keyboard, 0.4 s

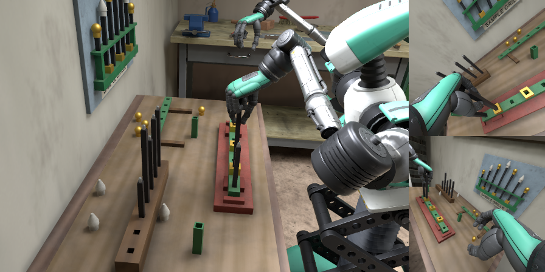R 174 336 1320, -5 91 -42, -87 -24 -42, 43, tips 15 18 124, 24 75 126, 6 76 125, -10 41 66, -21 39 60. L 106 394 818, -1 100 -2, 100 1 -4, 1, tips 15 -35 125, 16 -58 126, 7 -45 63, -10 -43 56, -22 -42 51. Base. Camera 615, 2 48 88, 100 -5 0

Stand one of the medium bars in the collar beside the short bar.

L> f13 q1 x1
